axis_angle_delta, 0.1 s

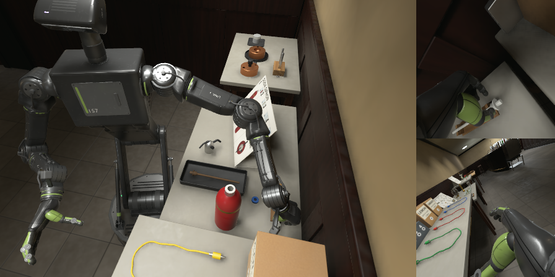R 506 -102 223, 64 64 -42, 71 -71 1, 96, tips 15 -27 114, 21 121 115, 4 121 116, -12 122 112, -29 118 91. L 420 634 72, -23 -11 -97, -24 -96 17, 16, tips 15 -25 124, 15 -69 126, 7 -44 73, -10 -40 66, -21 -39 60. Base. Camera 810 317 966, -69 6 -72, 7 100 1

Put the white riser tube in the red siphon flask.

right position: 0.0 0.0 0.1; rotation: 0.46 -0.84 0.29 0.1; thumb: 0.0 0.0 0.0; index: 0.0 0.0 -0.1; middle: 0.0 0.0 0.0; ring: 0.0 0.0 0.0; little: 0.0 0.1 0.1
left position: 0.2 0.0 -0.4; rotation: 0.47 -0.38 0.80 0.7; gripper: 1.6; thumb: 0.0 0.0 0.0; index: 0.0 0.0 0.0; middle: 0.0 0.0 0.0; ring: 0.0 0.0 0.0; little: 0.0 0.0 0.0
base: 0.0 0.0 0.0
